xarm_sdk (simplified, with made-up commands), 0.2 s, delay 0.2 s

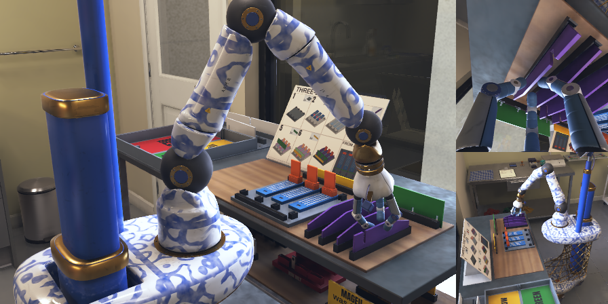R 445 -213 70, 32 1 -95, -3 100 0, 23, tips 0 -20 147, 17 10 147, -17 10 146. Base. Camera -420 -849 553, 55 79 -29, 82 -58 -2
arm.set_servo_cartesian([444.5, -212.6, 70.0, 179.9, 18.5, -178.3])
arm.set_gripper_position(139)
arm.move_thumb(0.0, -19.5, 146.8)
arm.move_index(17.2, 9.9, 147.0)
arm.move_middle(-16.7, 9.8, 146.3)
base.move(0.0, 0.0, 0.0)

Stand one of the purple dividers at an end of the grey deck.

arm.set_servo_cartesian([444.4, -212.5, 63.1, 180.3, 18.2, -178.2])
arm.move_thumb(0.0, -20.0, 146.2)
arm.move_index(17.1, 9.8, 147.0)
arm.move_middle(-17.4, 10.1, 145.7)
base.move(0.0, 0.1, 0.0)
